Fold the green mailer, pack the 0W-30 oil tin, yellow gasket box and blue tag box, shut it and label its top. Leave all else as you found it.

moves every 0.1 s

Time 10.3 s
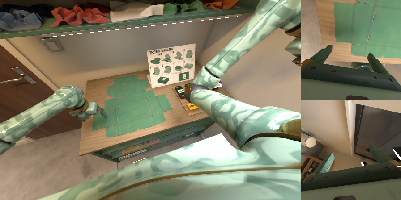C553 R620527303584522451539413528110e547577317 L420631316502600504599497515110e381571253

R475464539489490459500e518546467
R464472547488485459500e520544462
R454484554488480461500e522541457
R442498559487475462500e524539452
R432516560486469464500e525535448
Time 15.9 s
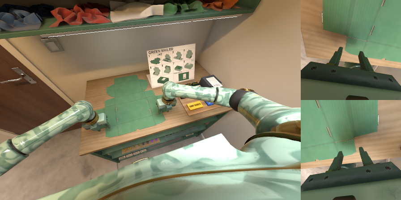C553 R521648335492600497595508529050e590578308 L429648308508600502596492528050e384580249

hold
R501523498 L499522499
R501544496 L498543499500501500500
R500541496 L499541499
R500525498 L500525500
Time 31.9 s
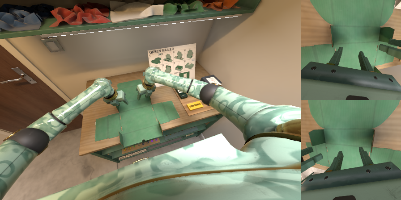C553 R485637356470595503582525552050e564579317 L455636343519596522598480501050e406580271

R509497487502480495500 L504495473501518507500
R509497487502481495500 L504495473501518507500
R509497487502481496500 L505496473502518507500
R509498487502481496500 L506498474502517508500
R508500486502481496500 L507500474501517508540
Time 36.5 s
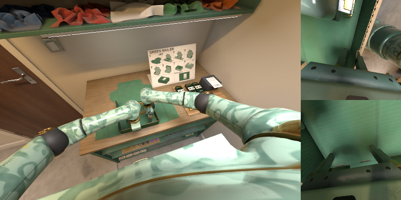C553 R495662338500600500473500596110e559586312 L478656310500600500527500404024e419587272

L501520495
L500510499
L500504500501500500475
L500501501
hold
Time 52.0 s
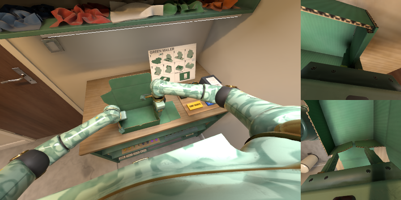C553 R511643337500600499470501595080e579578314 L447657328490593534404499473008e405592257

R521482509501489500500
R519490507500484501500
R518497506500482501500
R518499507500481501500
R519499507500481500500
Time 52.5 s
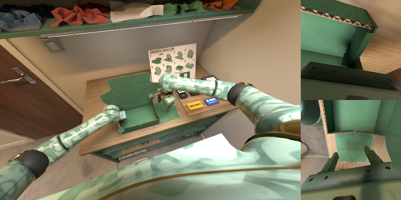C553 R520638340499600500448499585080e589574312 L447657328490593534404500472008e404592257

R519499507500482501460
R518500507501482501460
R518501507501481501460
R518502507500481501500
R518503507500482500500
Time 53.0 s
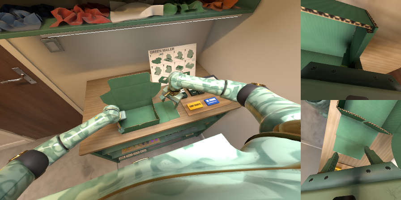C553 R531638344497600500419498559080e596572309 L447657328490593534404500472008e404592257

R517504507501482501500
R517505508501481501460
R516507508500481501460
R516508508500481501500
R515509508501481501500
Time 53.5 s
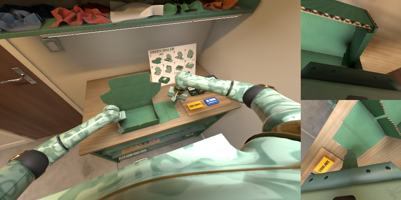C553 R540642349495600500404496528000e600571307 L446657328490593534404500472008e404592257

R514510508501481501500
R513511508501482500500
R513511509501482500500
R513511508500481501500
R513511508500481501500
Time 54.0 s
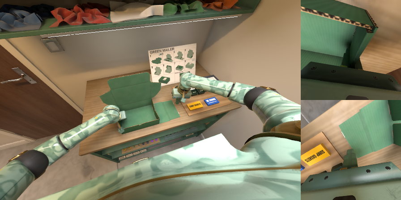C553 R547648353494600499400494494000e601572305 L447657328490593534404500472008e404592257

R512510508501483501500
R510508507501485501500
R507505504500490500500
R504503502500494500500
hold
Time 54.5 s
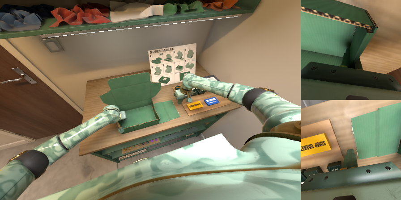C553 R552651356494600498405493471000e600573305 L446657328490593534404500472008e404592257

R501501500
hold
hold
R497517497500501500500
R494532496500503500500
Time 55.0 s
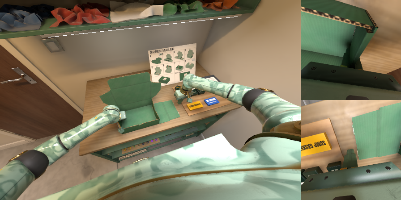C553 R552654356494600498405493471000e599575305 L446657328490593534404500472008e404592257

R494530496
R496518498
R494508498
R492502498
R491498497500500501500
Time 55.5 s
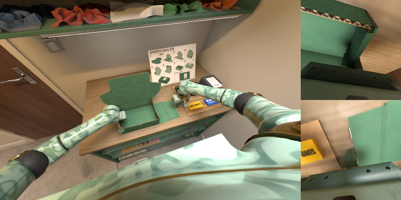C553 R549663355494600499404494473000e595579305 L446657328490593534404499472008e404592257

R492494498499500503500
R494487499
R492481498
R489479497
R486479496
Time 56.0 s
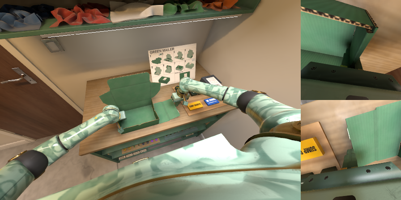C553 R547657354493600498404493473000e597576305 L446657328489593534404499472008e404592257

R482480495
R481482494
R479485493
R483488495
R504497501499499504500
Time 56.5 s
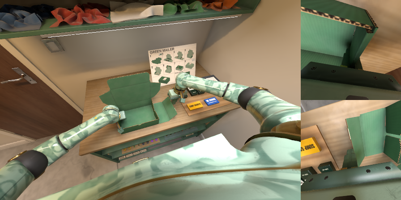C553 R540647352493600498404493473000e597574307 L446657328489593534404499472008e404592257

R527506508498499507500
R531516509498500507500
R522523506499501505500
R511520502
R505511501500500501500
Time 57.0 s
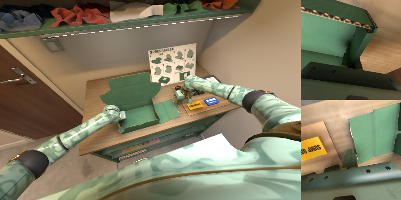C553 R550654355484599495405483474000e600575303 L446657328490593534404500472008e404592257

R503504501
hold
hold
hold
hold
R495513498
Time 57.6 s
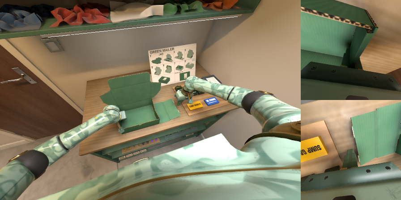C553 R551656355484599495405483474000e600576303 L447657328490593535404500472008e404592257

R490524497500499500500
R489520496
R491506497500500501500
R492492498499500506500
R490482497498500511500
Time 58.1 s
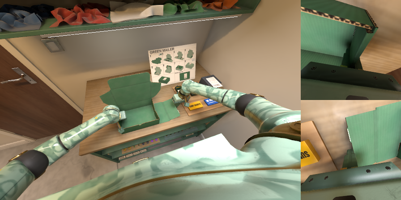C553 R547661354480598494406480473000e597579303 L446657328489593534404499472008e404592257

R486475496499501513500
R481474494500502512500
R477476493504502509500
R475480493508503505510
R478489495511504502500
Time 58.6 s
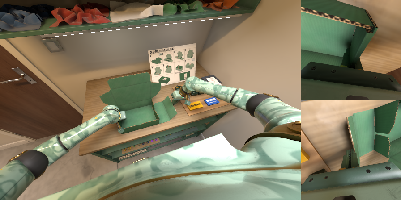C553 R537649351464593500410465474010e603576300 L446657328489593534404499472008e404592257

R483497497512504500525e505500496
R489497498512504500500
R493493499511504501530
R490487497509503502500
R482484495507502504516
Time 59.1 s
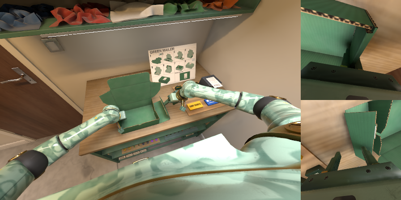C553 R531644350463591521408469474064e607575297 L446657328490593535404500472008e404592257

R470488492504502506500
R461495489501501507500
R459503488499500508500
R464509489498500509493
R467511491497500509500
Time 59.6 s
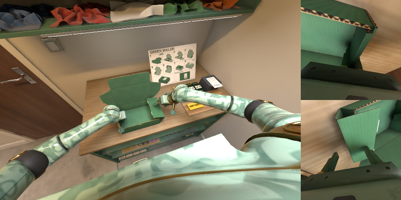C553 R513643345452584524413458475078e601582297 L446657328489593534404499472008e404592257

R470511493497500507483
R476510495499500501500
R483510498502500494495
R490514500504500489500
R496519501505500485495
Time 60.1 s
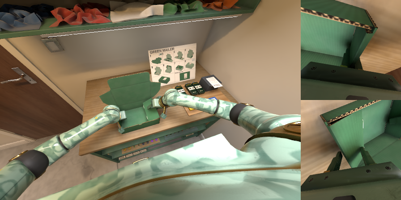C553 R502648343454585524412460475056e591589299 L446657328489593535404499472008e404592257

R499521502505500483500
R500520503505500482488
R503517504505500482500
R503513503505499483472
R508507504504500487500
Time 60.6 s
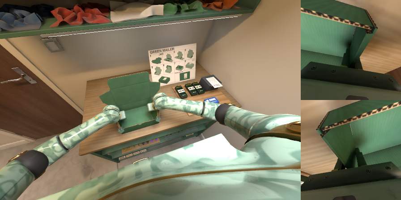C553 R503656345481593532404490473028e579592301 L446657328489593535404499471008e404592257

R506503502501500493491
R506503502500500497493
R504502501500500499495
R502502501500501499495
hold
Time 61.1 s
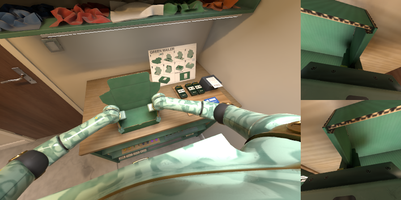C553 R506657346489593534404499471008e578592302 L446657328489593535404499471008e404592257

hold
hold
hold
hold
R503502503507501497510 L499501501504501504510
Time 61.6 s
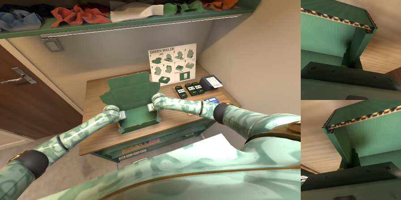C553 R506657346489593534404499471008e578592302 L446657328489593535404499471008e404592257

R504503505513501495506 L497502502508501509506
R505509506511501495500 L496506502506501507500
R505514505 L498511500
R505516504 L498514499501500501500
R504514503505502497500 L498513499502500502497
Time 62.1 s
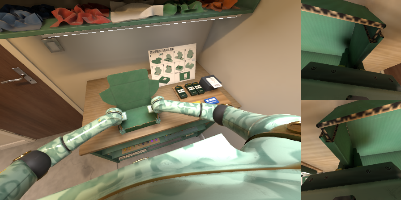C553 R506658347491590542404504471015e578593302 L446658329483590540404494472015e406593258

L498513500502500502496
R503513503
hold
L497513500503501503500
hold
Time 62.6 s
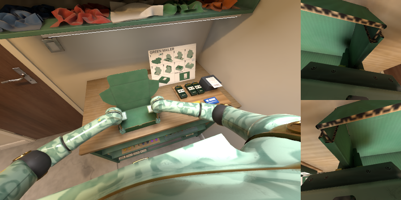C553 R506658348492591541405505471015e577593302 L445658330484590540404495471013e406593258

hold
R503512503
R503512503505502499506 L497513500503501503508
L498513500
R502512503
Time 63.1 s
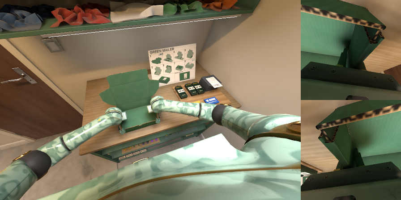C553 R506658347493591541404506471021e577593302 L446658329484591539404495472021e406593258

hold
hold
hold
R501510503506501501500 L498509501
R499505502505501504500 L499504501506500499500
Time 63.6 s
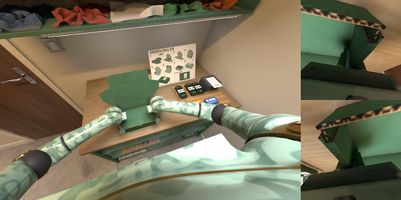C553 R506658347494591541404506471021e577593302 L446658329484591538404494472021e406593258

R498500502504502507500 L501499502507500496500
R499499502504502506500 L500498502
R500500502504501503479 L499500501505499500479
hold
L501502500
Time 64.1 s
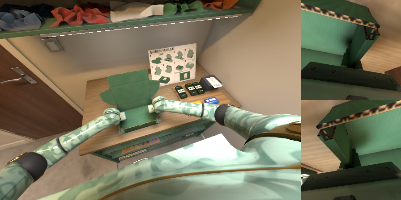C553 R506657347488590542404500472009e580593301 L446657329487590541404500471009e404593256

hold
hold
hold
R503503502503501496510 L499502500501501504510
R504503503504501493505 L498503499500501507505
R503507502504501494500 L497506499
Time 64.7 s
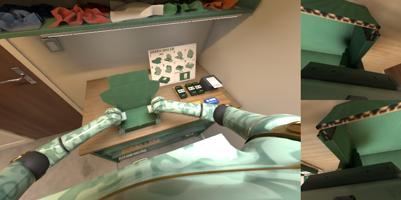C553 R506657347492590543404505472014e578593301 L446657329483590541404495472014e405593256

R503511502 L498510499
R503514501 L498513499
R503515501 L498514499
L498513500502499503500
hold
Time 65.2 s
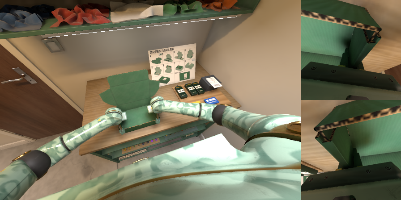C553 R506658347493590542404506472014e577593302 L446658329484591539404495473014e406593258

hold
hold
hold
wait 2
R502512503505501500507 L497511501504499503507
hold
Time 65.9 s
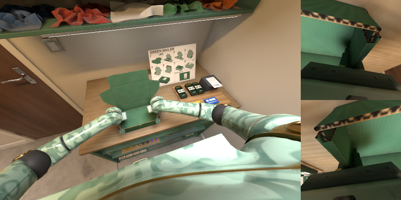C553 R506658347493591541404506471021e577593302 L446658329484591538404495473021e406593258

L498510501
R501511503
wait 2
L498510502505499503500
hold
R501510503 L498509502505499502500
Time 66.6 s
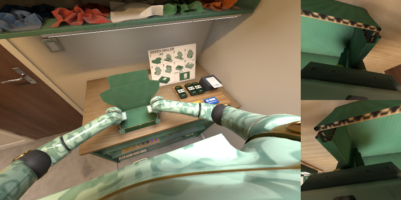C553 R506658347494591541404506471021e577593302 L446658329484591538404494473021e406593258

R499505502505501504500 L500504502506499499500
R498500502504501507500e510503492 L501499502507499497500
R499499502504501506500 L500499502506499498500
R500500502504501503479 L499500501504499500479
hold
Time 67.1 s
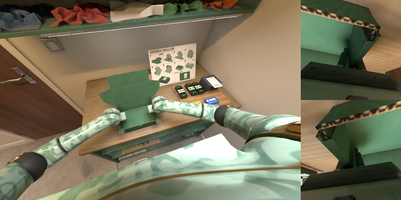C553 R505657347488590542404500472021e579593300 L446657329488590541404500472015e404593256

hold
hold
hold
L501502501503500500500
hold
hold
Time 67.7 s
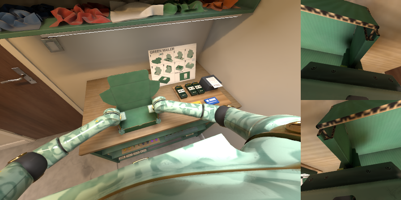C553 R506657347487590543404500472009e580593300 L446657329487590541404500472008e404593256

R503503501503501496505 L499502500502500504510
R505503502504501493500 L498502500501500507505
R505507502504501493500 L498506500501500506500
R505511503 L498511500
R504514503 L499512500
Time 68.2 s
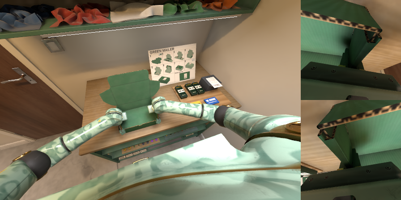C553 R506657347489590543404502471009e579594300 L445658329482590541404494472014e406593257

R504516503 L499513500
hold
hold
hold
hold
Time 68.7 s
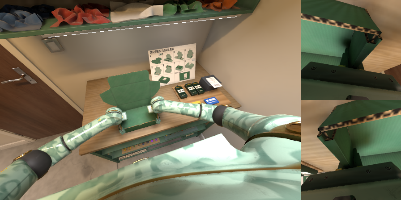C553 R506658347492590542404505471014e577594301 L446659329484591538404494473013e406593258

hold
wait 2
R502513504505502499507 L498510501505499502507
hold
R501512503 L498510501504499503500
hold
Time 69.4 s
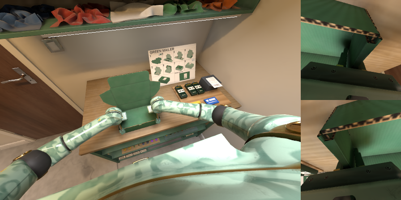C553 R506658347494591542404506471021e577594301 L446659329484591538404494473020e406593258

hold
hold
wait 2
R500511503505501501500 L499509502505499502500
R499506503504501504500 L500503502506499499500
R498500503503502507500 L501498503507499496500
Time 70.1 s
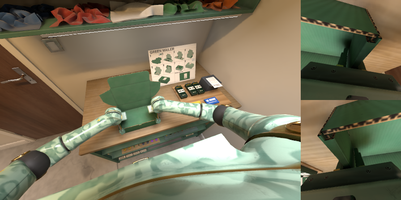C553 R506658346490591541404503471021e578594300 L446658329486591540404498472020e405593257

R498499503504502506500 L501498502
R499500503504501503479 L500499501504500500479
hold
L499501501
R500503501 L501501501502500500500
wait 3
R499503502 L499501502
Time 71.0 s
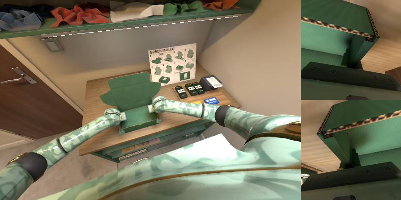C553 R506657347488590542404500472009e580593300 L446657329488590542404500472009e404593256

R491501506 L492499506
R482498511 L483497511
R477496514502500500500 L478496513502499500500
R478495513 L479494511
R487496507 L488495506
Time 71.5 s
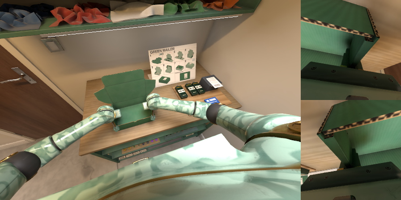C553 R497655352487589544404500471009e572594302 L437656333487589543404500471009e400590255

L497497502
hold
R500500500
hold
B500494500
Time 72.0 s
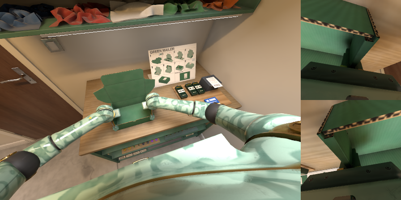C553 R496655352487589544404500471009e571593303 L437655334487589544404500471009e400590256

B500485500
B500474500
B500465499
B500458499
B500452500
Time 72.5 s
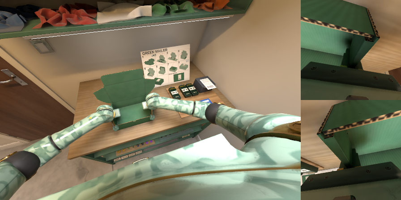C553 R497655352487589544404500471009e568593302 L437655334487589544404500471009e398590255

B500449500
B500449500
B500450499
B500455499
B500462500
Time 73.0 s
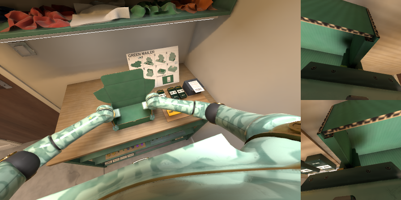C553 R496655352487589544404500471009e568593302 L437655334486589543404500471009e397590255

R498500499500500499500 B500470500
B500481500
hold
hold
hold
